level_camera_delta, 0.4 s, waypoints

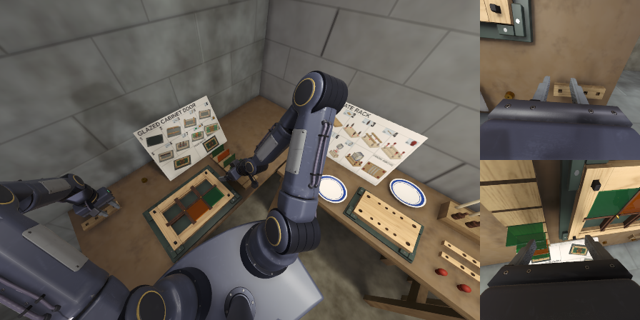R -55 680 414, -53 78 32, -63 -12 -76, 98. L -562 694 230, 0 100 0, -71 0 -71, 39. Base. Camera 767, 0 81 58, 100 0 0

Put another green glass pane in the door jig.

R554518548533512516500 L500500500500500500500 B500500499
